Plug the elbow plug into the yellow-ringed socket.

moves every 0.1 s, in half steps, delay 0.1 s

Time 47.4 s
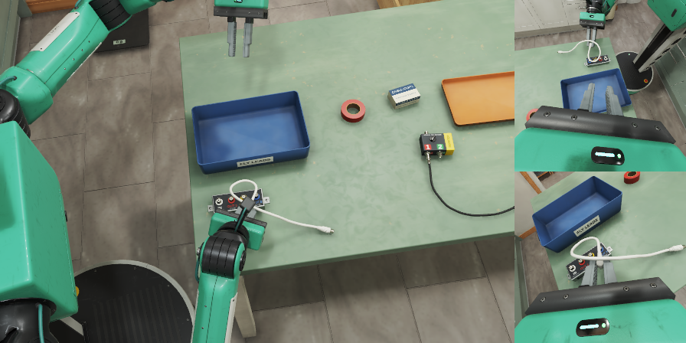C560 R473777384521561577595505470012e441797268 L471727453489570430403508523022e391724496

R496504498
hold
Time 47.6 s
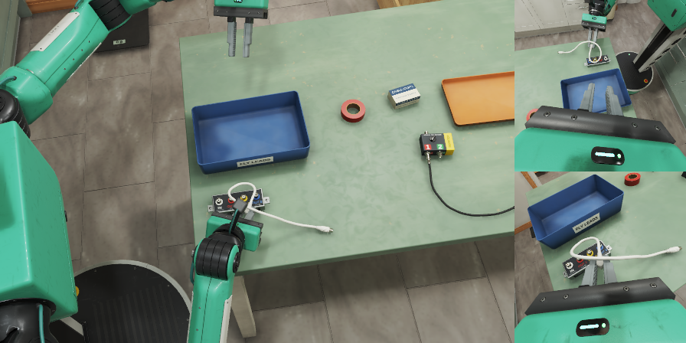C560 R473778384523560576596501471012e441797268 L471727453489571430403508523022e391724496

R499498497
hold
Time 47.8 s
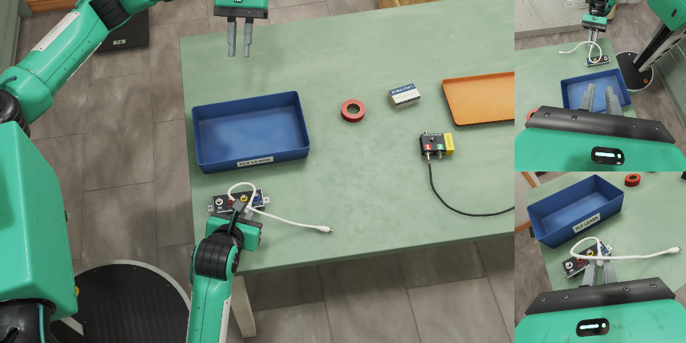C560 R473778384523560577596500471012e440797268 L471727453489570430403508523022e391724496

hold
hold
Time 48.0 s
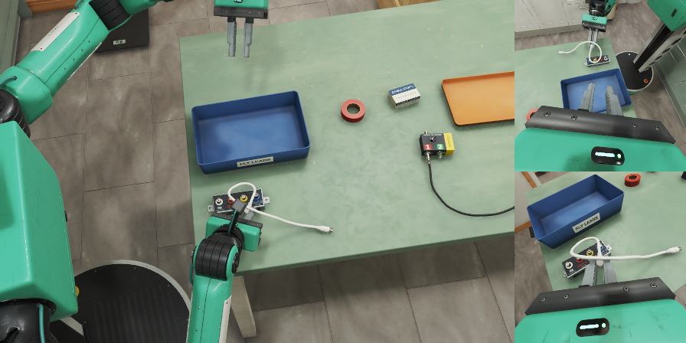C560 R473778384523560577596500471012e440797268 L471727453489571430403508523022e391724496

L497498497
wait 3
R495498511
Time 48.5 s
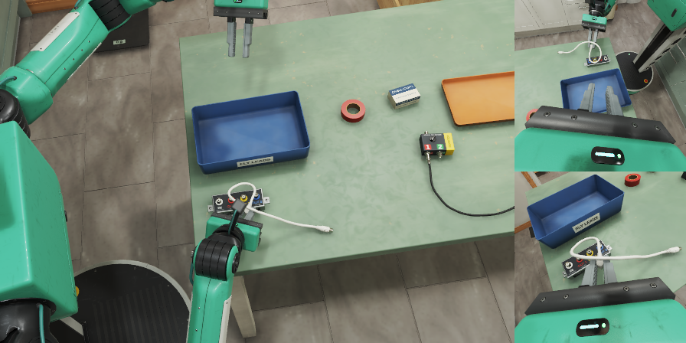C560 R473778384523560577596500471012e440797268 L471727453489570430403508523022e390724496

R493498525
R488498541
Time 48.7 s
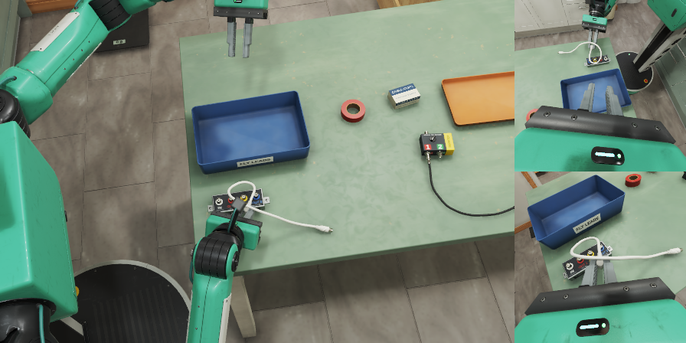C560 R472778385523560577596500471012e440797269 L471727453489571430403508523022e390724496

R487500549
R486502546
